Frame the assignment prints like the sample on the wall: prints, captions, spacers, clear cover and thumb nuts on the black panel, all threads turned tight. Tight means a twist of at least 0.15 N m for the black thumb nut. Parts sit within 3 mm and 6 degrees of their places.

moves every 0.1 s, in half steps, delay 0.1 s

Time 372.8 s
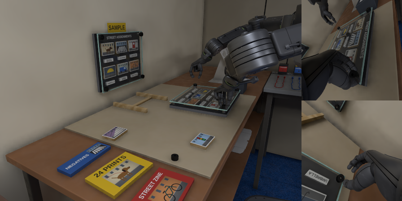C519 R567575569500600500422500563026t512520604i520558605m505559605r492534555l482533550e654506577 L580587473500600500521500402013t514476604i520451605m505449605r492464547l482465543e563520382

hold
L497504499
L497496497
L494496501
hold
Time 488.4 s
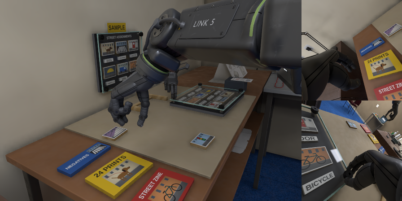C519 R529586509500600500487500401014t512526604i520553605m506552605r491536547l482536543e596512522 L492551358500600500596500470025t512480604i520442606m505441605r492466555l482467550e552503284

hold
R504500500502542499500t503514496i498491497m499494498e532488512
R505500502502584499500t503515496i498490497
R505500502501616502500t503515495
R506500504501628502500m500494498e585472523
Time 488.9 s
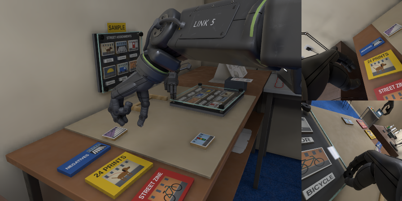C519 R529586509501600501462501408013t511526604i520553605m505552605r491536547l482536543e603509525 L492551358500600500595500470025t512480604i520442606m505441605r492466555l482467550e552503284

R506500504499624503500
R505500502499614503500e557478510
R506500499497598503500e547496507 Le497506499
R505500498497586503500t503512496i498487496m500492497e539510504 Le497506499
R505500498497582503500
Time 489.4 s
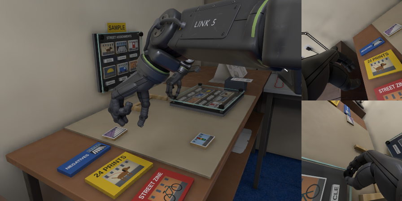C519 R530586510502600501407502463013t512528603i520554606m505553605r491536547l482536543e615506527 L492551358500600500596500470025t512480604i520442606m505441605r492466555l482467550e551503284

R505500498499586503500
R506500499501600502500
R506500499501614502500
R505500498502626504500
R504500498502634504500
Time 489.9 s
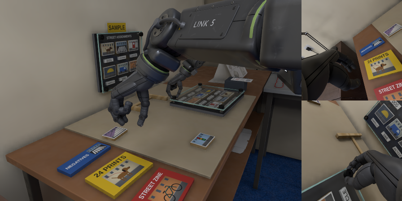C519 R530586509502600500404502528013t512528603i520554606m506553605r491536547l482536543e616510527 L492551358500600500596500470025t512480604i520442606m505441605r492466555l482467550e552503284

R504500498502636504500e409516482
R504500498502630504500t501509498i499490497m499494498e398498478
R501498497503594501500t500503499i500497499m500498499
R499496498503546501500t499500500i500501500m500501500e448486486
R499494498502480499500t500500499i499502500m500502500
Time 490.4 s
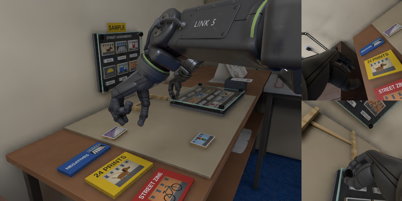C519 R530586509500600499455501589015t513526604i520554605m505552605r491536547l482536543e600511524 L492551358500600500596500470025t512480604i520442606m505441605r492466555l482467550e551503285

R500494500502424499500t501499500i499503500m500503500
R501494502500388500500t501498500i500503500m500503500e577480520
R503496501500370500500t500495500i500506500m500507500r500499501l500499501
R503496501501366502500t500493500m500506500l501498502
R503496501499368503500r500498505l500499502
